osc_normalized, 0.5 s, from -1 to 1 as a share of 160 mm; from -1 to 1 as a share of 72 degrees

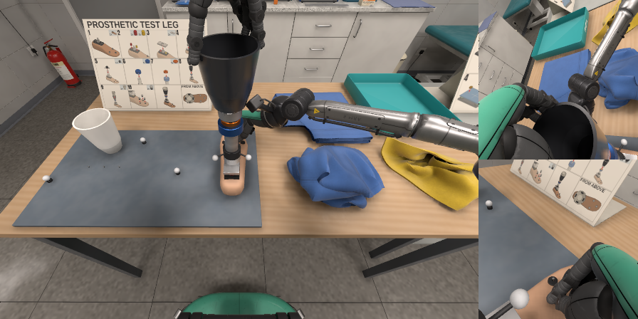R 542 18 860, -21 42 -88, 87 49 2, 0, tips 9 51 121, 18 48 125, 6 44 73, -10 41 66, -22 39 59. L 450 18 1154, 0 1 -100, -55 83 1, 93, tips 15 7 125, 21 -103 125, 4 -100 125, -12 -96 121, -28 -103 103. Base. Head 0 42. Camera 145 0 1266, 64 0 -77, 0 -100 0

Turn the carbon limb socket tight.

[0.000, 0.000, 0.000, 0.000, 0.000, 0.000, 1.00, 0.000, 0.000, 0.000, 0.000, 0.000, 0.000, 0.000, 0.000, 0.000, 0.000, 0.000, 0.000, 0.000, 0.000, 0.000, -0.003, 0.005, 0.003, -0.003, -0.003, -0.630, -0.93, 0.004, 0.064, -0.006, 0.000, -0.058, -0.012, -0.002, -0.025, 0.003, 0.000, -0.007, 0.000, 0.001, 0.008, 0.005, 0.000, 0.000, 0.000, 0.000, 0.000]
